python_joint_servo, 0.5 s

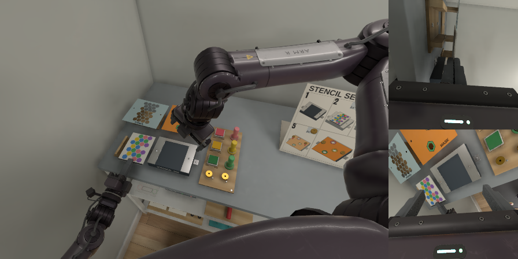R joints 101 44 -100 124 -73 -13 50, 454 -104 1092, 33 13 -93, -82 -45 -35, 110. L joints -4 33 -40 85 14 24 119, 520 118 912, 85 -53 0, 0 0 100, 1. Torso joints 849. Base. Head -18 52. Camera 126 -22 1553, 58 -19 -79, -31 -95 0
right.servo_j([1.767, 0.762, -1.747, 2.156, -1.267, -0.219, 0.878])
right.gripper.move(0.110)
left.servo_j([-0.067, 0.583, -0.696, 1.489, 0.248, 0.427, 2.070])
left.gripper.move(0.001)
torso.move(0.849)
base.move(0.000, 0.000, 0.000)
head.move(-0.314, 0.909)

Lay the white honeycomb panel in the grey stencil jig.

right.servo_j([1.768, 0.761, -1.747, 2.154, -1.267, -0.217, 0.877])
left.servo_j([-0.150, 0.442, -0.821, 1.567, 0.329, 0.365, 1.874])
left.gripper.move(0.000)
